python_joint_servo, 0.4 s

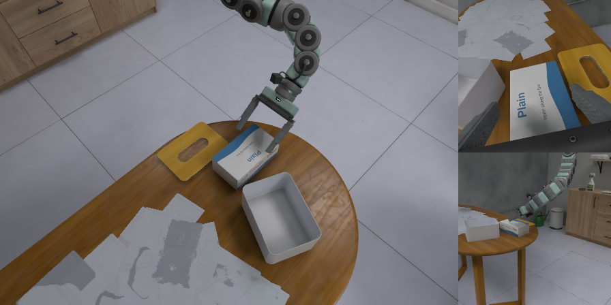R joints -16 9 -2 13 -54 -33 108, 576 -114 113, 2 -80 -60, -100 -2 0, 110. Torso joints 467. Camera 925 -554 896, -39 37 -84, 69 72 0
arm.servo_j([-0.286, 0.154, -0.033, 0.234, -0.939, -0.568, 1.891])
arm.gripper.move(0.110)
torso.move(0.467)

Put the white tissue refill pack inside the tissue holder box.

arm.servo_j([-0.250, 0.157, -0.015, 0.211, -0.913, -0.538, 1.928])
